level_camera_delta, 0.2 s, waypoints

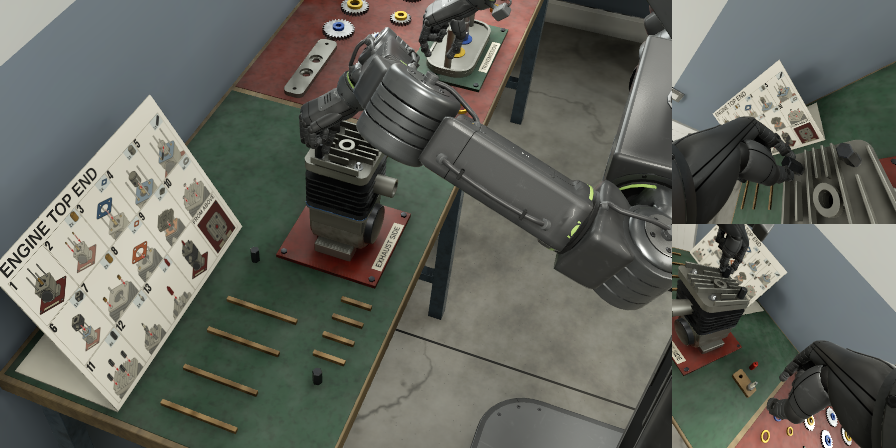R 186 882 1243, 0 100 0, -99 0 13, 15, tips 13 20 104, 13 59 105, 5 36 62, -8 34 55, -18 33 50. L -21 914 1033, -3 100 -1, 100 3 6, 0, tips 7 -31 105, 19 -48 107, 6 -38 58, -8 -35 52, -18 -34 47. Base. Camera 1954, 0 73 68, 100 -1 0

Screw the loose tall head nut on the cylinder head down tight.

R500500500500500500499t499500500i499500500m500500500r500500500l500500500 L500501499t495500499i504501499m500500499r500500500l500500500 B500500500
